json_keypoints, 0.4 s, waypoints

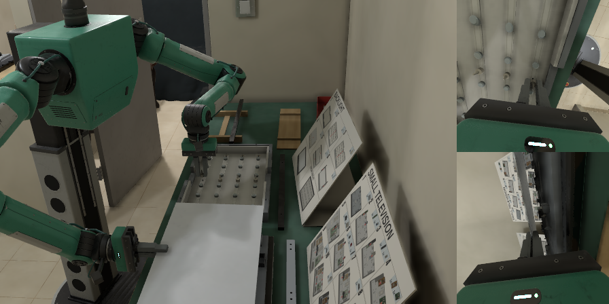R 495 -399 73, 97 25 -1, -1 1 -100, 2. L 407 44 39, 0 0 -100, -97 -24 0, 13. Base. Camera 1009 -1196 814, -33 83 -46, 94 35 -5
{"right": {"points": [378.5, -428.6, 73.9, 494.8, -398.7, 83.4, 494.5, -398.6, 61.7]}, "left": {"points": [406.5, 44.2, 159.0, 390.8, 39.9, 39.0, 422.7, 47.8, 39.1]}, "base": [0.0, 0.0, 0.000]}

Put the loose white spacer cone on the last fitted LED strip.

{"right": {"points": [378.4, -428.2, 73.7, 494.6, -398.3, 83.4, 494.5, -398.2, 63.4]}, "left": {"points": [405.8, 44.5, 153.7, 396.5, 41.6, 33.7, 416.0, 46.4, 33.7]}, "base": [0.0, 0.1, 0.000]}
